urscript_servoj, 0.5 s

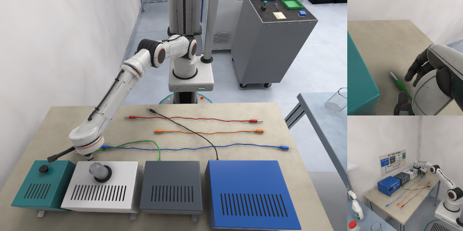R joints 26 58 45 -72 104 96, 658 -466 870, 14 -20 -97, -81 -59 1, 14, tips 24 41 155, 25 92 157, 9 61 105, -14 57 94, -30 56 85. Torso joints 427. Base. Camera 955 -2 1564, -58 -7 -81, -3 100 -6
servoj([0.4511, 1.0061, 0.7931, -1.2514, 1.8150, 1.6763])
rq_move(228)
set_thumb([0.024, 0.041, 0.155])
set_index([0.025, 0.092, 0.157])
set_middle([0.009, 0.061, 0.105])
set_ring([-0.014, 0.057, 0.094])
set_little([-0.030, 0.056, 0.085])
set_torso([0.427])
set_base([0.000, 0.000, 0.0000])

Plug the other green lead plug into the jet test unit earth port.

servoj([0.4851, 1.1709, 0.5331, -1.2911, 1.9886, 1.4576])
rq_move(229)
set_index([0.024, 0.093, 0.157])
set_ring([-0.014, 0.057, 0.093])
set_little([-0.030, 0.056, 0.084])
set_base([0.000, 0.000, 0.0001])
